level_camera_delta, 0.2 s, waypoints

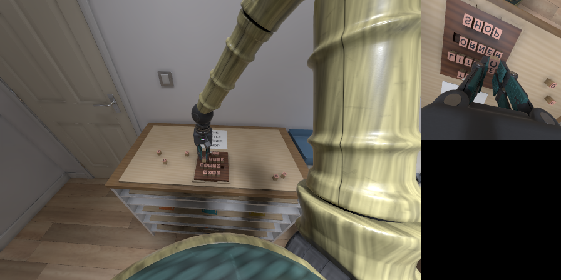R -33 515 484, 0 100 -1, -100 0 -1, 19. Head -22 41. Camera 620, 0 66 75, 100 0 0

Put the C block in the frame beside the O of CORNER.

R529499491500550499481 E501500
